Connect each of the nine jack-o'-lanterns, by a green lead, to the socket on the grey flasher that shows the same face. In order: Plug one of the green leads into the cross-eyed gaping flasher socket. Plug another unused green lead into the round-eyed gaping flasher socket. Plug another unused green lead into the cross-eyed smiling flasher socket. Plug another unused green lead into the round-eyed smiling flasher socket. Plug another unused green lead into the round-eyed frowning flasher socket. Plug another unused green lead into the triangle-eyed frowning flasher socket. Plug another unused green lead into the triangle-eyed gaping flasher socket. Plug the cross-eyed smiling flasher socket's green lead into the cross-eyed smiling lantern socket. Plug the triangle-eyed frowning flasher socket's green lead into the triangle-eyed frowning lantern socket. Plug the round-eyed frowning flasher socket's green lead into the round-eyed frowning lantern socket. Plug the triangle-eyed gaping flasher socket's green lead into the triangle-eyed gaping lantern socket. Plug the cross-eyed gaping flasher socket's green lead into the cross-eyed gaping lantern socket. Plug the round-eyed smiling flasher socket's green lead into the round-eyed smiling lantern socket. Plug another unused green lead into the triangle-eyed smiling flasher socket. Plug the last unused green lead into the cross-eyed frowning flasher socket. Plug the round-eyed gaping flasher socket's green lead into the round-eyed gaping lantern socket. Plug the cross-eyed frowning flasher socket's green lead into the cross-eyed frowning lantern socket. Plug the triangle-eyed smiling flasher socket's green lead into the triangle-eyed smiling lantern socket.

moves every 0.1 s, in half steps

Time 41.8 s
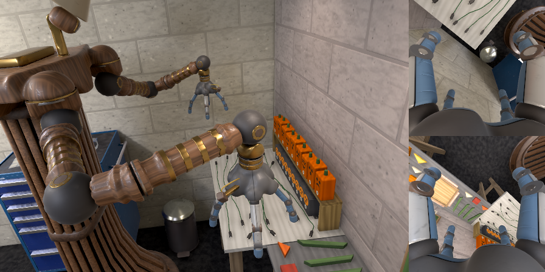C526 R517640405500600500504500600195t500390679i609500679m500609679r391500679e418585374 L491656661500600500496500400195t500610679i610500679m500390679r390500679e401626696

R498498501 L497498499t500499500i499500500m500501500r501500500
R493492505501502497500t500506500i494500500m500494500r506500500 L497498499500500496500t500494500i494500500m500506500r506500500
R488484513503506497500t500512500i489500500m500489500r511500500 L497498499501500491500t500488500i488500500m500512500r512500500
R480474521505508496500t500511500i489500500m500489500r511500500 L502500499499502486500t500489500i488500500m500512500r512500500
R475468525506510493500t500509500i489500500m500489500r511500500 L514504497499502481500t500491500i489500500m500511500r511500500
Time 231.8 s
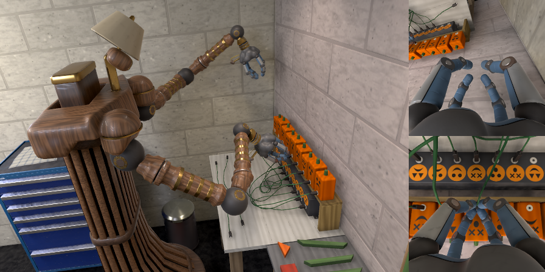C526 R586698578579562504539445573007t500486678i514501678m500513678r487500678e508682477 L574618692542590491451531581034t500527679i527500678m500473679r473500679e459614707

Rt500513493i482499489m500483489r517500490
R499500498t500509495i488498493m501488493r510501494
R501494497t500505498i494497497m502494497r504501498
R502490495i495497497m502495497r503501498
R507492495i494498497m502494497r504501498
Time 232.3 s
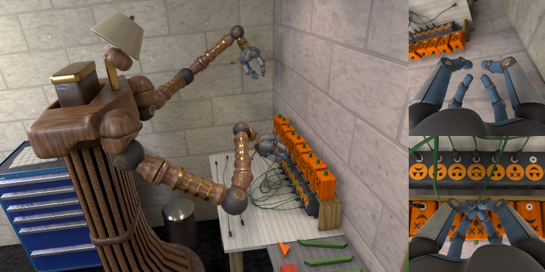C526 R585697578579562504539445573007t500486679i513502678m499513678r489499677e509682477 L574618692542590491451531581034t500527679i527500678m500473679r473500679e459614707

R513496495t500507496i492498496m501493496r505501497
R517498495t500508496i491498496m501492496r506501497
R521498494t500506497i493498497m501494497r503501498
R521500494
R519500494i494499497m500495498r502502499
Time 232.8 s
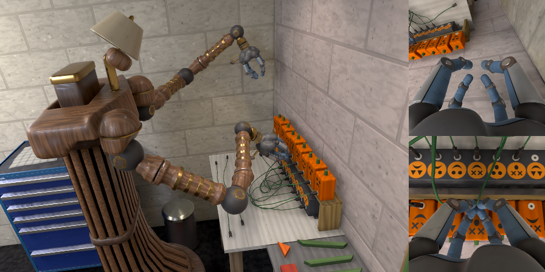C526 R587696578578562505539445574007t500485679i514501678m500512677r490498676e509681477 L574618692542590491451531581034t500527679i527500678m500473679r473500679e459614707

hold
hold
hold
R509500494
R500498496
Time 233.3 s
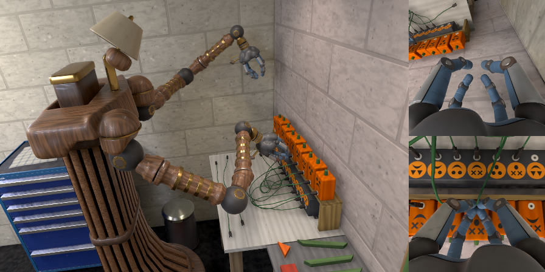C526 R587696578578562505540445574007t500485680i514500678m500511678r490498676e509682477 L574618692542590491451531581034t500527679i527500678m500473679r473500679e459614707

R497498497
R497498497i493499497m500495497
R497496497t500508496i492499496m500494496r504502498
Ri491499495m500492495r505501497
hold
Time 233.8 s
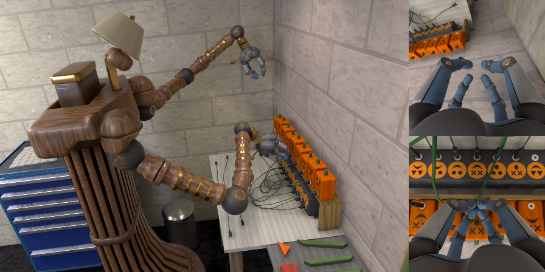C526 R587696578578562504539445573007t500485679i514501678m500512677r491498676e509682477 L574618692542590491451531581034t500527679i527500678m500473679r473500679e459614707

Ri491499496m500493496
Ri492499496r503502498
R499498496t500503497i497499497m500499498r498502499
R501500497t500494499i506499499m500508500r489502502
R499498498t500488500i512499500m500514501r483501503
Rt500488500i513498502m500514502
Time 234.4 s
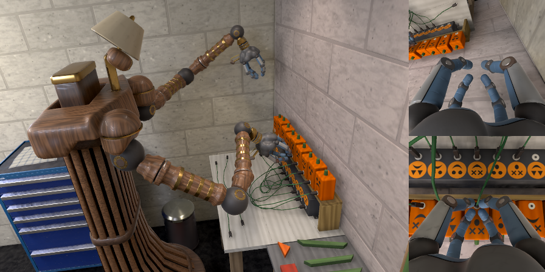C526 R587696578579562504539445573024t500477679i521501677m500520677r479500677e509682477 L574618692542590491451531581034t500527679i527500678m500473679r473500679e459614707

R495496498i510499502
R492492497i504500501r496500501
R486482497e507490501
R478474498e507488501
R463470500500496500500e504492500
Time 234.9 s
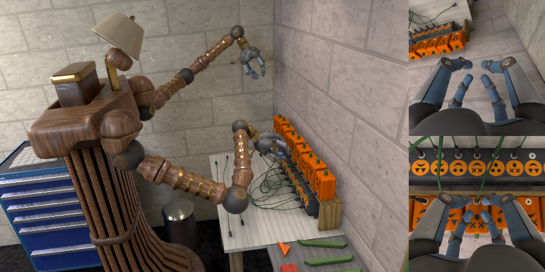C526 R583692578579561505539444574035t500472679i527500679m500527679r473500679e510681476 L574618692542590491451531581034t500527679i527500678m500473679r473500679e459614707

R450468505500490500500e502496495
R443476508501482502500e497502482
R439488514501472502500
R439502520501466502500
R442514527501464502500
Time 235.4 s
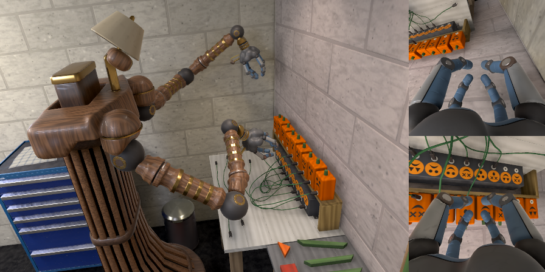C526 R567689583575562523521445581035t500472679i527500679m500527679r473500679e508682470 L574618692542590491451531581034t500527679i527500678m500473679r473500679e459614707

R452520536501464502500
R461526543501464502500e490510480
R467530548501464502500e493506483
R473532550501464502500e493506488
R477534550503464501500e494504491
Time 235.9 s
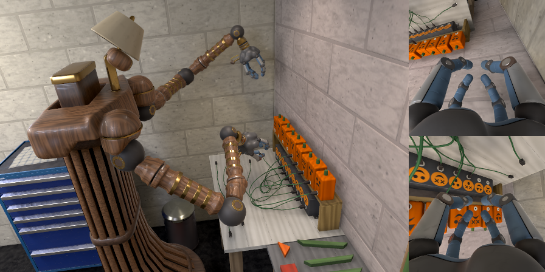C526 R557697597562563547494445583035t500472679i527500679m500527679r473500679e505685466 L574618692542590491451531581034t500527679i527500678m500473679r473500679e459614707

R480536551503462501500
R484534552501462502500
R487534553501464502500
R487536553501464502500
R485536553501462502500
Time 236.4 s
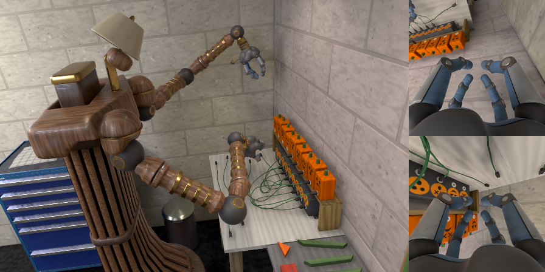C526 R553708613541564565466444576035t500472679i527500679m500527679r473500679e506684466 L574618692542590492451531581034t500527679i527500678m500473679r473500679e459614707

R487536553501462502500t500501500
R488536552501464502500e523468525
R488538552500464500500e525464531
R492538551500464500500
R494534545501468502500
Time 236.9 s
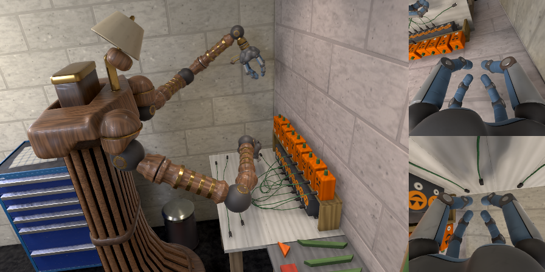C526 R549719628517564575443444561034t500473678i527500679m500527679r473500679e512676473 L574618692542590492451531581034t500527679i527500678m500473679r473500679e459614707

R497532540501472502500
R500526532500476500500
R500522526500482500500
R499520520500488500500
R500516515500494500500
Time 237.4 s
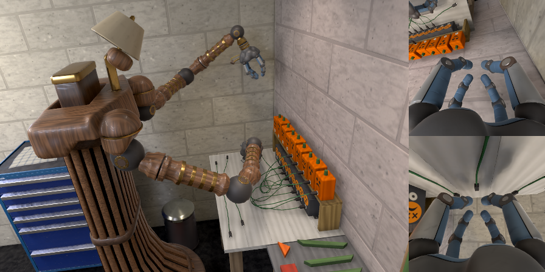C526 R548726637502565576434444550034t500473678i527500679m500527679r473500679e514673483 L574618692542590492451531581034t500527679i527500678m500473679r473500679e459614707

R499508507
R498502501
hold
hold
hold
R497510503500498500500e501500513
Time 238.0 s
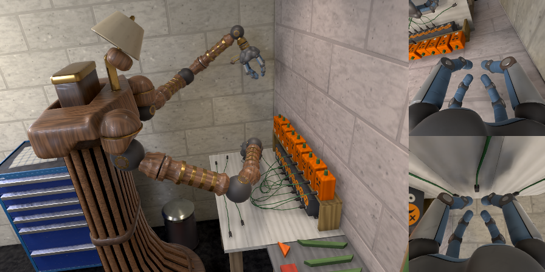C526 R548727638502565576434444550034t500473678i527500679m500527679r473500679e514674485 L574618692542590491451531581034t500527679i527500678m500473679r473500679e459614707

R497522508500496500500e497506519
R499528507e493514520
R500530504502498499500e491516516
R498526501
R497520499t500502500i497500500m500497500r503500500
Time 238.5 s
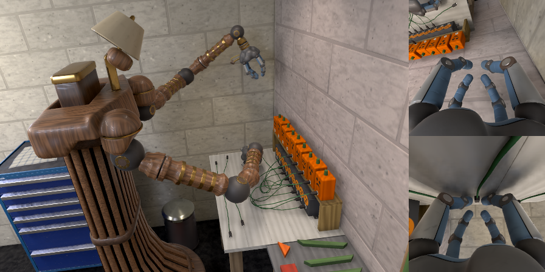C526 R548735640500564577432444548034t500474678i527500679m500527679r473500679e512677488 L574618692542590491451531581034t500527679i527500678m500473679r473500679e459614707

R497512497t500508500i492500500m500492500r508500500
R497508497t500505501i494499500m500494500r506500500
R497508499t500506497i489499494m500488494r512500494
Rt500512493i479498488m500478487r522500487
Rt500516489i473498482m500473482r527500482
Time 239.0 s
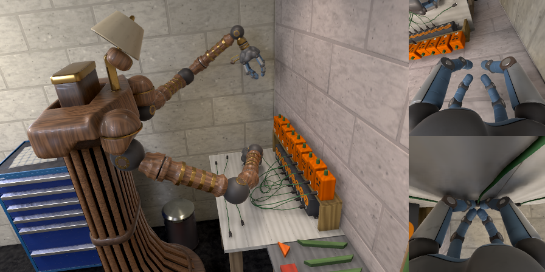C526 R548737639501564577432444548006t500484675i517505676m501510672r490499672e511678488 L574618692542590491451531581034t500527679i527500678m500473679r473500679e459614707

R497500499t500514491i476495485m500481487r519500487
Rt500508496i485492492m499492496r508502496
Ri486492493m498494497r506503497
hold
Rt500506497i488491494m498496498r504502498
